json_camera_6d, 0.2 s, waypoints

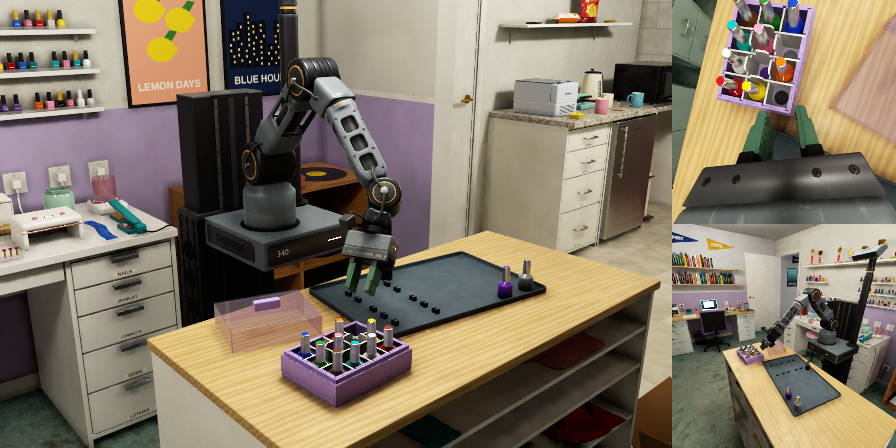R 49 121 1296, -26 92 -29, -90 -12 43, 29. Base. Camera 622, 0 -95 -30
{"arm": {"position": [0.049, 0.121, 1.296], "rotation": [-0.359, -0.376, -0.854, -0.895, -0.120, 0.429], "gripper": 0.029}, "base": [0.000, 0.000, 0.000]}

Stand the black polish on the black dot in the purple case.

{"arm": {"position": [0.063, 0.104, 1.357], "rotation": [-0.373, -0.325, -0.869, -0.895, -0.123, 0.429], "gripper": 0.029}, "base": [0.000, 0.000, 0.000]}
